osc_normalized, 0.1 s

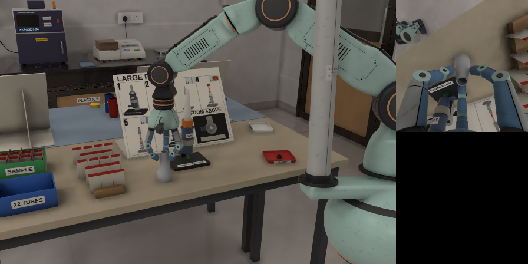R 177 573 84, 0 0 -100, 58 81 0, 33, tips 0 -25 146, 21 13 145, -20 12 145. Base. Camera -902 531 555, 94 -5 -35, -5 -100 1

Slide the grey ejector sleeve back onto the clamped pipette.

[0.000, -0.001, -0.032, 0.000, 0.000, 0.000, 0.44, 0.000, 0.000, 0.000, 0.000, 0.000, 0.000, 0.000, 0.000, 0.000, 0.000, 0.000, 0.000]
